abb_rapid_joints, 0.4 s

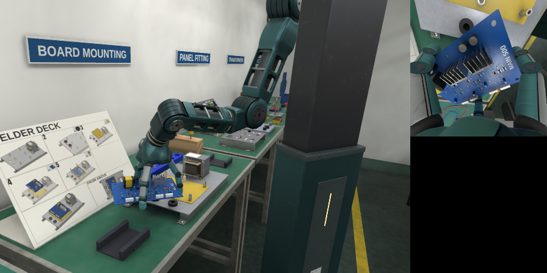R joints -98 15 85 -37 -89 -105, 85 410 893, -4 1 -100, -93 -35 3, 141, tips 0 -83 152, 63 37 156, -70 40 153. Torso joints 802. Base. Camera -623 646 1270, 84 -47 -27, -47 -88 6
MoveAbsJ [-97.9,15.0,84.8,-36.8,-89.0,-105.4], vmax, fine, tool0;
g_MoveTo 141.4;
Set_thumb [0.0,-83.4,152.1];
Set_index [63.3,36.5,155.8];
Set_middle [-69.8,40.3,153.1];
Set_torso [801.6];
Set_base [0.0,0.0,0.0];

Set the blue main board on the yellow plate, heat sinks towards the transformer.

MoveAbsJ [-94.1,10.0,92.0,-39.0,-99.4,-95.7], vmax, fine, tool0;
g_MoveTo 126.6;
Set_thumb [-2.0,-67.4,156.9];
Set_index [58.2,30.5,156.8];
Set_middle [-54.3,19.3,158.1];
